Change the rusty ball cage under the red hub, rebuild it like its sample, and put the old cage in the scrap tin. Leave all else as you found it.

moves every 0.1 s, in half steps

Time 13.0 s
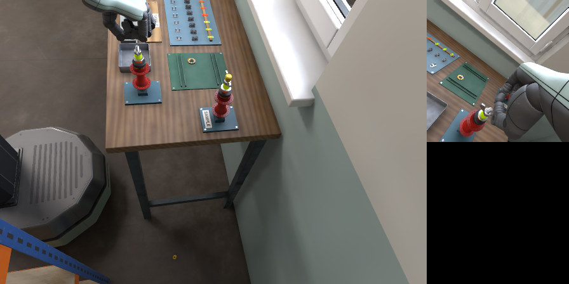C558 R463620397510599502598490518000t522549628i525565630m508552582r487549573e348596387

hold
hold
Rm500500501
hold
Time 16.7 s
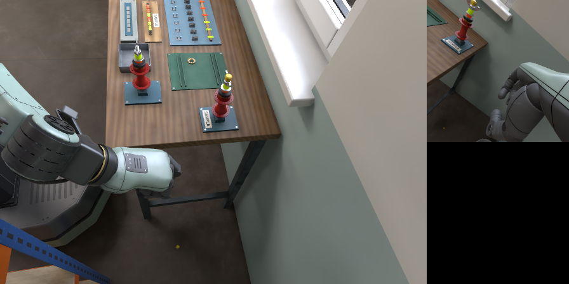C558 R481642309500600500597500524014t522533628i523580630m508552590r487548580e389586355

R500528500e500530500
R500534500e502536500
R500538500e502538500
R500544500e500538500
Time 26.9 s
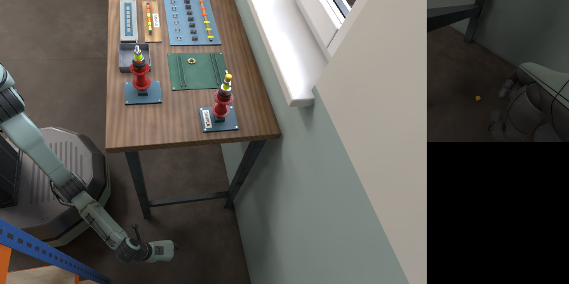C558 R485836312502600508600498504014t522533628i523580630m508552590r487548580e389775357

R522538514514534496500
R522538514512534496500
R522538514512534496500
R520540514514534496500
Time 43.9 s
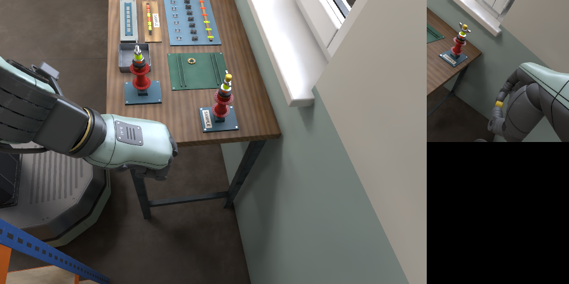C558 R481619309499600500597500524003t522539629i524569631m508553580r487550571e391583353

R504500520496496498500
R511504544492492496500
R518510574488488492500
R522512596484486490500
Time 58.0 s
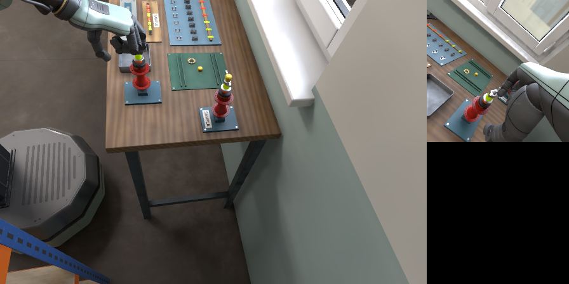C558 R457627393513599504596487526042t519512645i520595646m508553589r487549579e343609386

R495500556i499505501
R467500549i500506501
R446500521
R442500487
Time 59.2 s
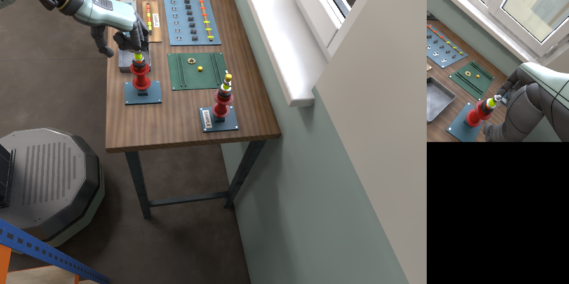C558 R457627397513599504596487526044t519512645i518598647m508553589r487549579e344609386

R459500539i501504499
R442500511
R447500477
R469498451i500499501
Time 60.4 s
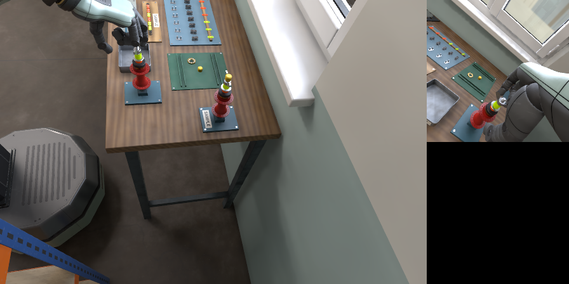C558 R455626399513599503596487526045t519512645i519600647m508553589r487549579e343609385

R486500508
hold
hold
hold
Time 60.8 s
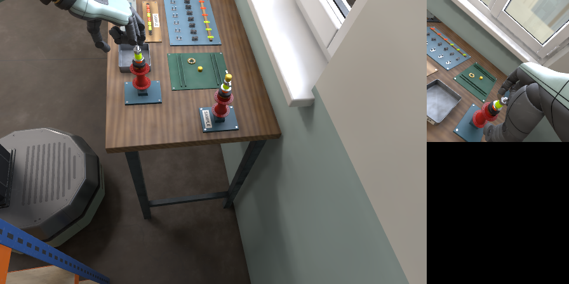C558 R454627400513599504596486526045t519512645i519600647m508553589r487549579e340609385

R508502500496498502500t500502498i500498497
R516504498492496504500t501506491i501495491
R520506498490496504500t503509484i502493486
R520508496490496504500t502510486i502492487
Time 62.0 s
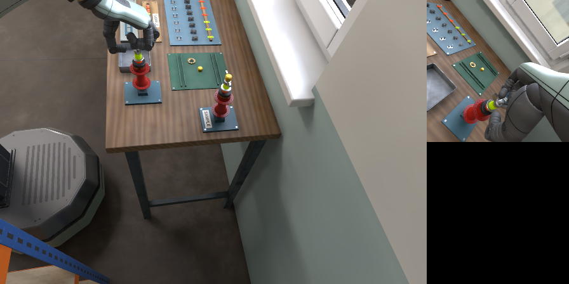C558 R462630397504599487594500535019t522529629i523582630m508553589r487549580e355609386

R506502502i500498500
R506502504t501511496i502487495m500500497r500500497
Rt500501500i500499500m499500500r500499500
R500500502m500500501r500500501
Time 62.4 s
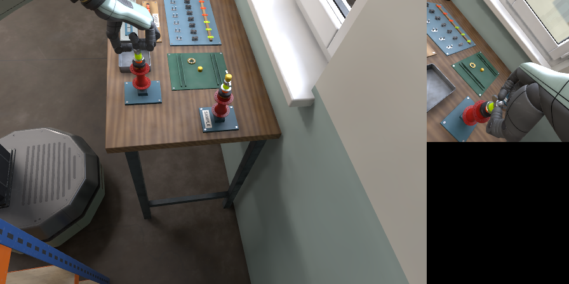C558 R463630397504599487594500535011t523535627i524577629m508553589r487548579e356609386

Rt499496502
hold
Rt500501500i500499500
Rt500504500i501495500
Rt500505500
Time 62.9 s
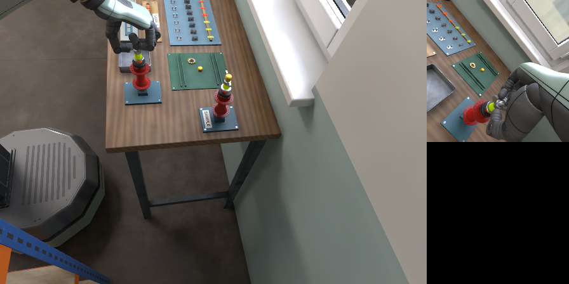C558 R463630397504599487594500535011t522535628i524577630m508553590r487549580e356609386

Ri500495500
Ri500495500
Rt500501500
Rt500502500i500501500
Rt500503500i500501500
Rt500503500
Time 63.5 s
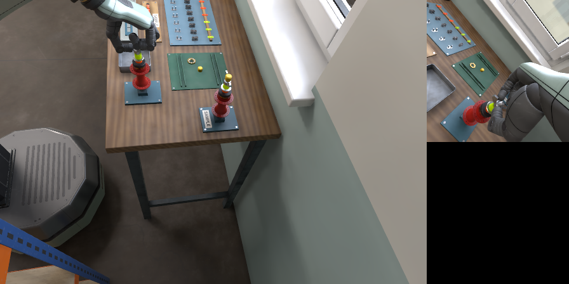C558 R463630397504599487594500535005t522540629i524575631m508553590r487549580e356609386

Rt500503500
Rt500503500
Rt500503500
Rt500499500i500499500
Rt500500499i500497499m500500498r500500498
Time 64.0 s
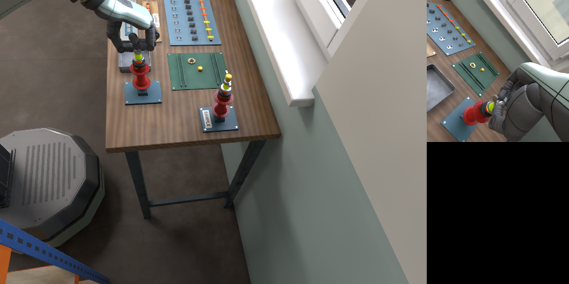C558 R463630397504599487594500535003t522542629i524575631m508553590r487549580e356609386

R500498500m500499496r500500496
R500490500t500502499
R500482500i500497499m500500496r500500496
R500474500m500500496r500500497
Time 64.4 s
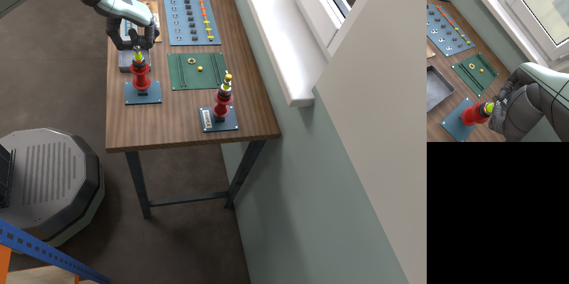C558 R463627398504599487594500535002t522542628i524574631m508552585r487549575e357608386

R500472500r500500497
R500474500m500500497r500501497
R500478500i501496498
R500488500m500501498r500501498
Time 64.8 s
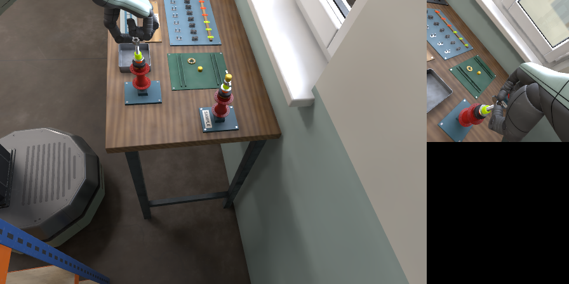C558 R463622398505599487594500535003t522541628i524573631m508552581r487550572e359608386

Rt501503499m500501498
R500500500r500501499
hold
R500496500m500500499r500501499
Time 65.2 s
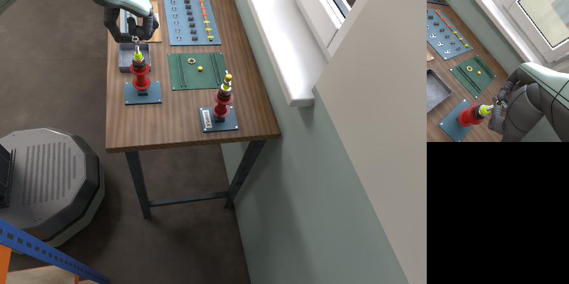C558 R463622397504599487594500535003t523541629i524573631m508553579r487551570e360608386

R498480496t500504498m500500498
R496472486498502500500r500500499
R491500460498506500500r500500499
R485538436498510502500m500501499r500500498
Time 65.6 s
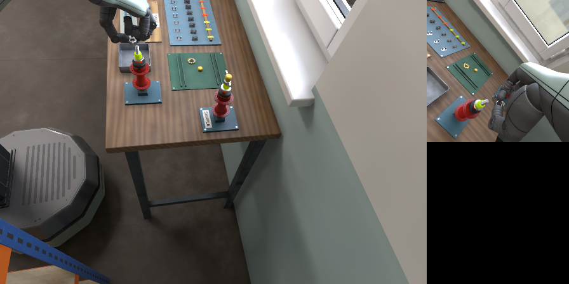C558 R462621391504599486595501532003t523541628i524573631m508553577r487551569e360608386

R478560426498512502500i500495498
R478568428496512502500t500505498m500500499
R480572430496512502500i501494498m500500499r500501499
R483572432496510502500t500506497i501494497
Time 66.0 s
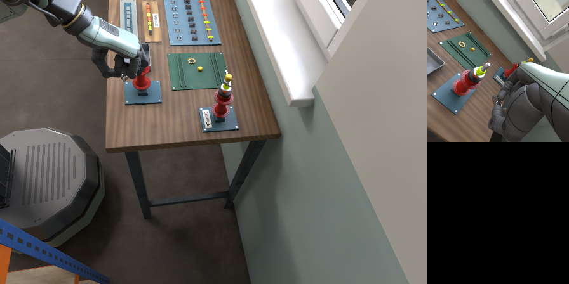C558 R457636376500599485597503523003t522541629i524573631m508554576r487552567e350609385

R485578438496510502500
R487586448498508502500
R489594466498506500500
R494596484
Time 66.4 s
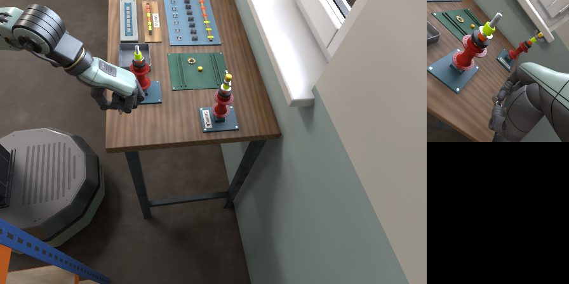C558 R455655366498599484598505518003t522541628i524573631m508554576r487552567e345609386

R498592494
R500580500
R500556502
R500530502
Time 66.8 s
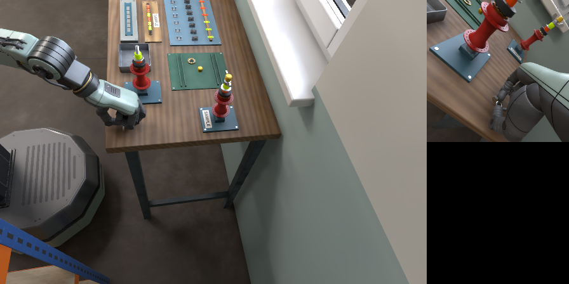C558 R455670365498599483598505518003t522541628i524573631m508554576r487552567e343609386

R500512502
hold
R500500500
hold
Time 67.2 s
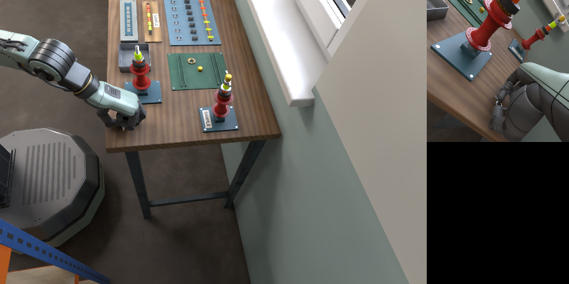C558 R455671365499599483598504518003t522541628i524573631m508554576r487552567e343609387

Rt501505498i501495498
Rt500502499i500498499
Rt500499500i500501500
hold
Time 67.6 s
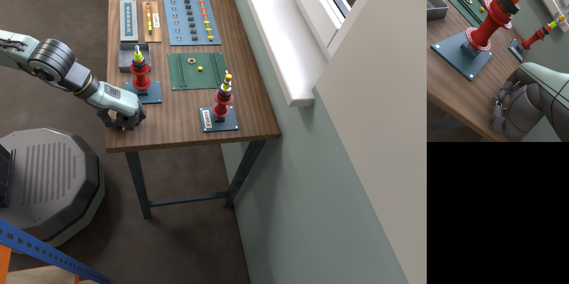C558 R455671365499599483598504518004t522541628i524574631m508554576r487552567e343609387

Rt500498500i500501500
Rt500498500i500502500m500500501r500500501
Rt500494500i499505500m500499506r500498505
Rt500494500m500498509r500499506
Rt500495500m500498509r500499506
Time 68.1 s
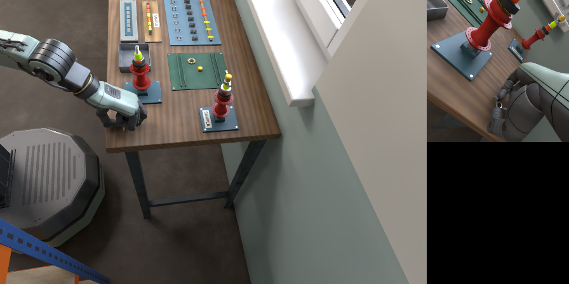C558 R455671365499599483598504518011t522536628i523578631m508553582r487550572e343609387

Rm500500507r500499506
R500498500r500498505
R500488500r500498504
R500476500m500500501
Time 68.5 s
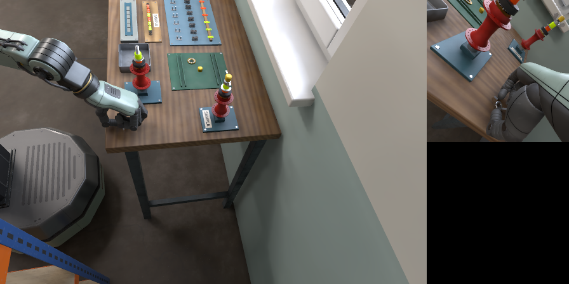C558 R455670365499599483598504518013t522533628i523579631m508552589r487548578e343609387

R500458500
R500446500r500500501
R500454500
R500468500
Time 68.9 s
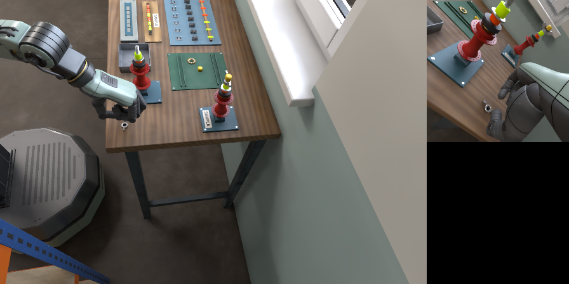C558 R454660365499599483598504518013t522533628i523579631m508552589r487548580e343609387

R500484500
hold
hold
Ri500501500
Rt500497505i500505506m499500505
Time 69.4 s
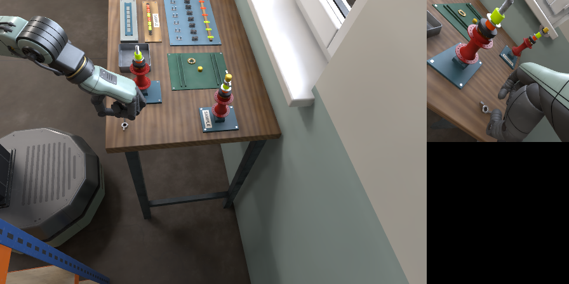C558 R454658365499599483598504518014t522533629i523580631m508552589r487548580e343609386

Rt500485516i500519517m498506527
Rt500471520i503534518m498534552
Rt499464513i506536509m501563551
Rt499471503i505519501m501559529
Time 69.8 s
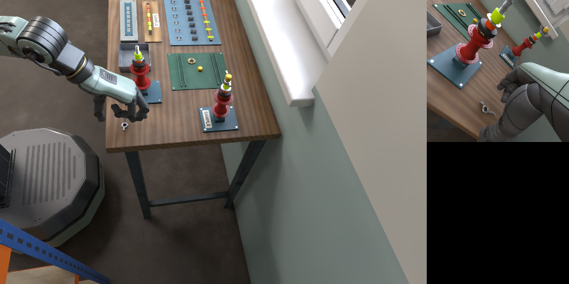C558 R454658365499599483598504518091t522499649i527619650m507599648r487548580e344609386

Rt498484499i505509499m501540507
Rt498492498i503504499m501518500
hold
hold
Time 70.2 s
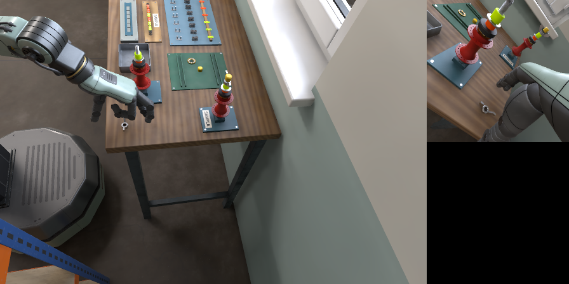C558 R454658365499599483598504518115t520487647i530621651m508626650r487548580e344609386

R500478500t500503501i500500499m500498500
R500454500t500506501i500498499m500494500
R502436502t500510501i500496499m500491500
R502426506t500511501i500493499m500490500
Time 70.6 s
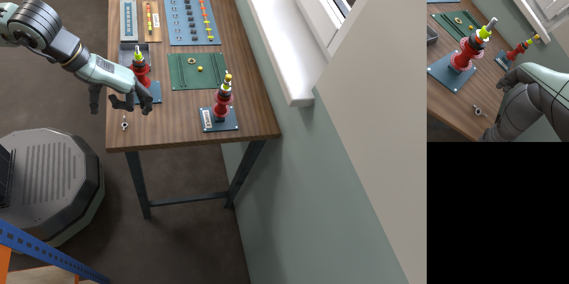C558 R455648366499599483598504518102t520496649i530615650m508618650r487548580e345609386

R504422516502500500500t500510500i501492499m500489500
R507424526504500500500t500510500i501490500m500489500
R511432540506500502500t500511500i500490500m500489500
R513440550508500502500t500511500i500490500m500490500
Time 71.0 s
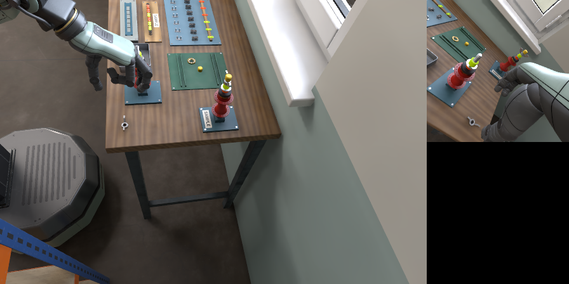C558 R456632373499599486598503518075t520509649i531603650m508604650r487548580e350609385

R515448558510500500500t500510500i500490500m500490500
R517456564512500500500t500509500i500489500m500489500
R517458566512500500500t500509500i500495500m500489500
R517458566512500500500t500502500i500495500m500495500
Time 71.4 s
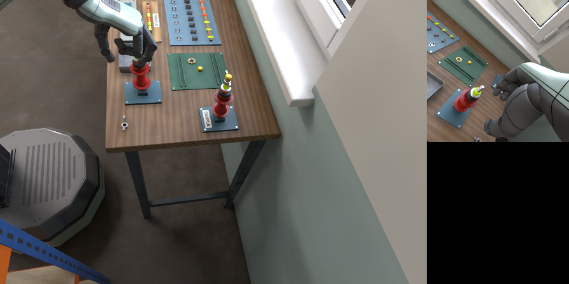C558 R460622387500600494598502518052t520521649i531592650m508590650r487548580e357608385

R517464566512500500500t500502500i500496500m500497500
R515476562510500500500t500499500i500499500m501500500
R509514538506500500500t500504500i500499500m500497500r500500499
R502552512t500501500m500499500r500501500
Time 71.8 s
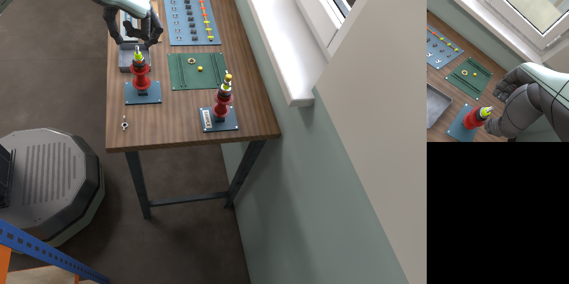C558 R462621398499600499598501518048t520522649i531590650m508588650r487548579e361608386

R498570500t500501500i500498500
R498568498t500501500i500499500r500500501
R500558498
R500548500
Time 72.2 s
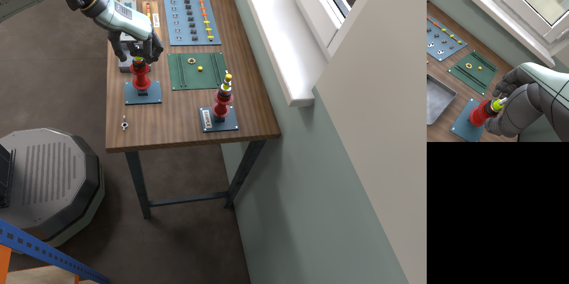C558 R462635398499600500598501518047t520523649i531588650m508588650r487548580e354609386

R500528500
hold
hold
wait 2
Rt500504500i500496500m500497500
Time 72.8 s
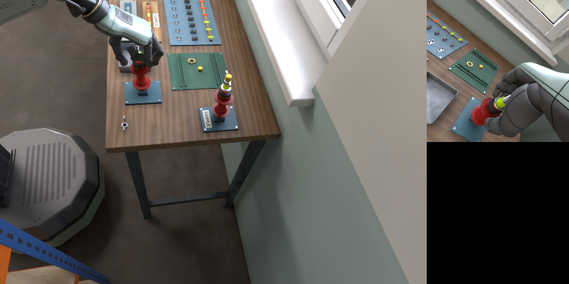C558 R462637398500600500598500518046t520523649i531588650m508588650r487548580e353609385

Rt500508500i500492500m500493500
Rt500510500i500490500m500490500
Rt500505500i500494500m500495500
Rt500505500i500500499m500501500
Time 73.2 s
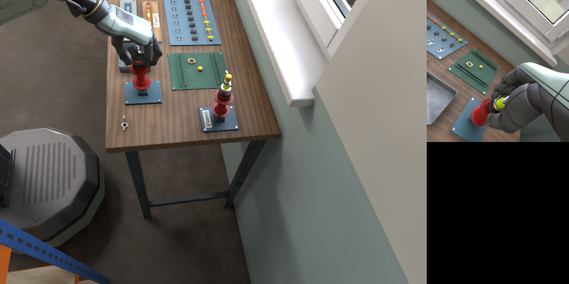C558 R463637398500600500598500518031t520532649i531581651m508582650r487548580e353609385

Rt500501499i499496499m500498499r500500499
Rt500508498i499493499m500494498r500500497
Rt501513496i499489498m499490497r500500496
Rt501516496i499488497m499490497r500500496
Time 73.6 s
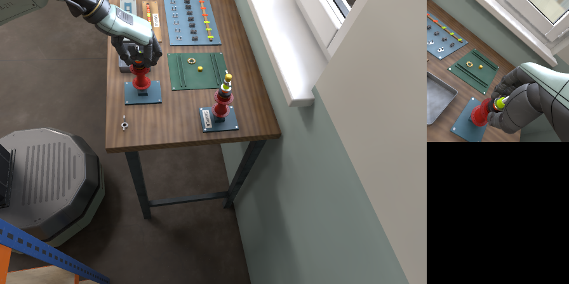C558 R462637398500600500598500518027t520535648i531580650m508581650r487548577e353609386

Rm500490497r500500496
R498492498r500500497
R498478498m500490497r500500497
R498464498r500501497
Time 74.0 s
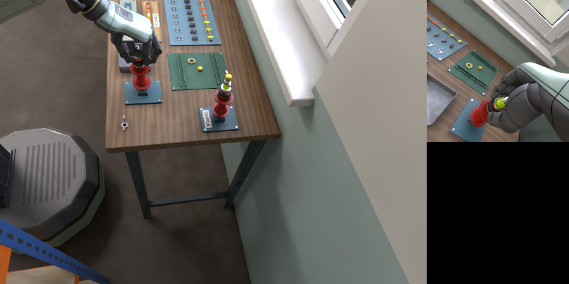C558 R462634398500600500598500518027t520535648i532580650m508581650r487549573e353609386

R498456500
R498454500r500501497
R498454498
R498456498r500501497
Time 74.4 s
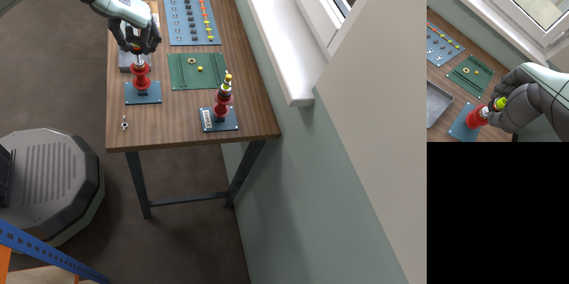C558 R462624398500600500598500518027t520535648i532580650m508581650r487550569e358608386

R498460498
R498470500
R500486500r499501499
hold
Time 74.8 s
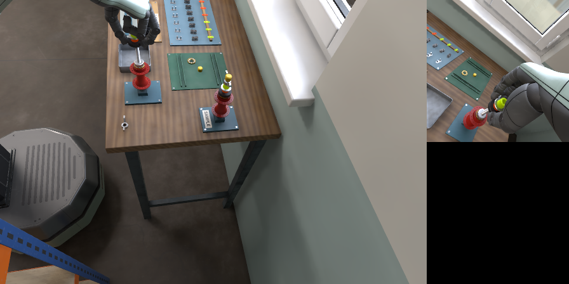C558 R462619398500600500598500518026t520534648i532579650m508581650r486551567e361608386

hold
hold
hold
R500490500
R504478502
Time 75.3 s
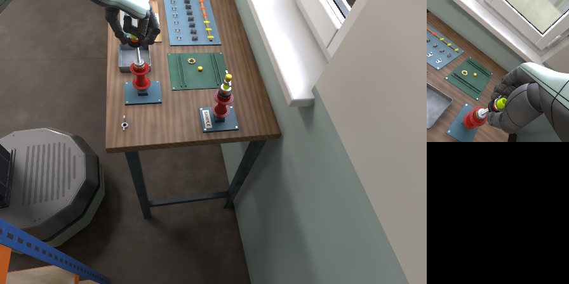C558 R462619398500600500598500518026t520534648i532579650m508581650r486551567e361608386

R516472510502504500500
R532476517502510498500
R547512523500514498500
R559554529500518498500
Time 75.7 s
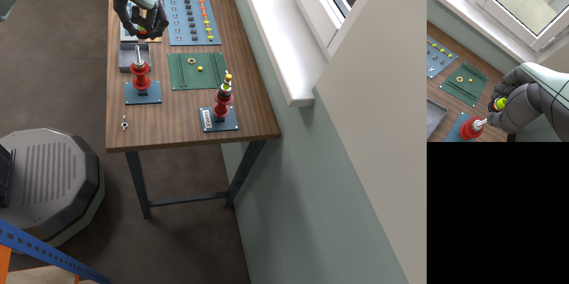C558 R468616401500600500599500512026t520534648i532579650m508581650r486551567e368607387

R563574531502518498500
R561578531502518496500
R561578531500518496500
R559580531500518496500
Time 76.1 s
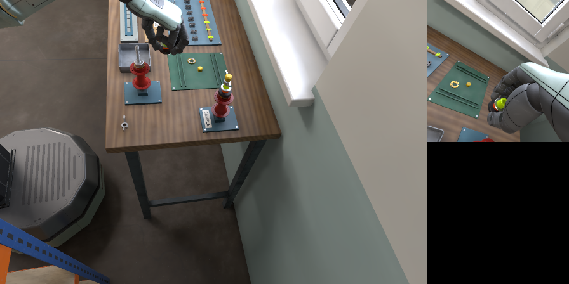C558 R482632408501600501600499498026t520534648i532579650m508581650r486551567e372606390

R557582529502518496500
R549586525502514496500t502516495
R532590515500510496500
R516590508
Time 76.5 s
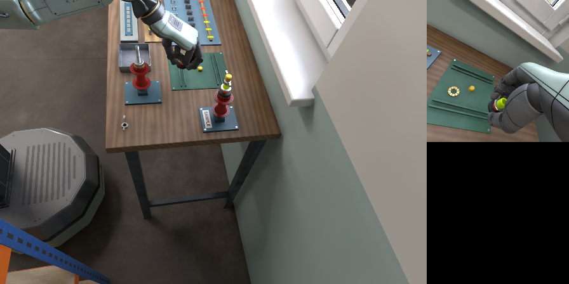C558 R492651413502600501599498487026t520534648i532579650m508580650r486551567e377604392

R504574502
R500558500
R498540498
R498524498
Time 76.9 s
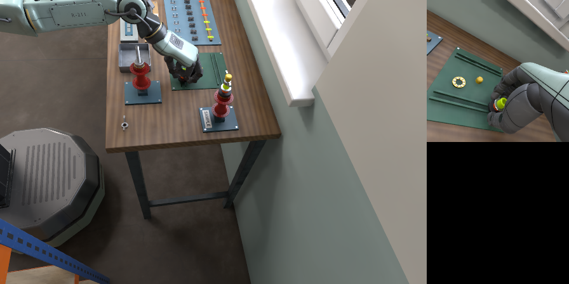C558 R493664414503600501599497487026t520534648i532579650m508580650r486551567e377604392

R500510500
R500504500
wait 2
Rt501509498i499495499m500496499
Rt500501500i500501500m500500501
Rt500499500m500501500
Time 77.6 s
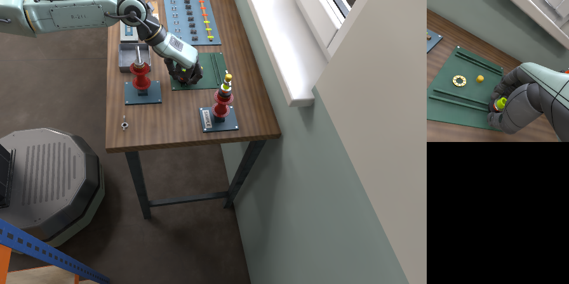C558 R493665414504600501599497487028t520533648i532579650m508581650r486551567e377604392

Ri500501500
Rm500501499
Rt500499500i500501500m500501500
Rt500495500i500506500m500505500r500500501
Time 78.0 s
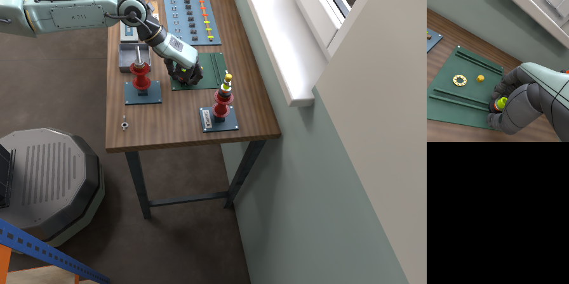C558 R493666414503600501599497487031t520532648i532581650m508583650r486551567e377604392

Rt500493500i499508500m500506500r500498506
Rt500492500i499505500m500504500r501497508
Rt499493500m500501500r501497508
R500490500r500499506
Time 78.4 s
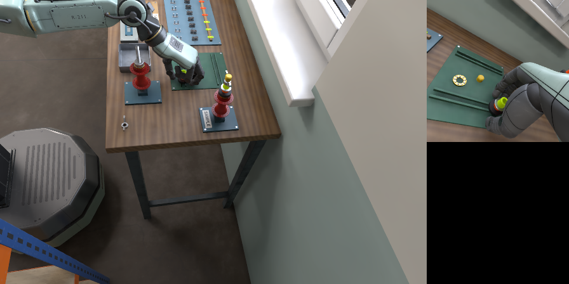C558 R493666414503600501599497487045t520524648i531587650m508587650r487548576e377604392

R500472500t499496501r500500504
R500454500t500501501r500501503
R500440500t500503500
R496426498500502500500t500504500r500500501
